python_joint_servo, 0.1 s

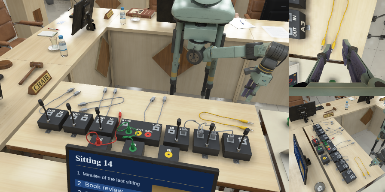R joints -71 109 71 73 64 109 70, 704 245 156, 3 -22 -97, -99 -14 0, 29. Torso joints 481. Base. Camera 1696 -80 827, -79 -14 -60, -19 98 1
arm.servo_j([-1.239, 1.896, 1.231, 1.266, 1.111, 1.908, 1.214])
arm.gripper.move(0.029)
torso.move(0.481)
base.move(0.000, 0.000, 0.000)

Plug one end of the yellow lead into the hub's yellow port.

arm.servo_j([-1.201, 1.919, 1.275, 1.205, 1.137, 1.932, 1.401])
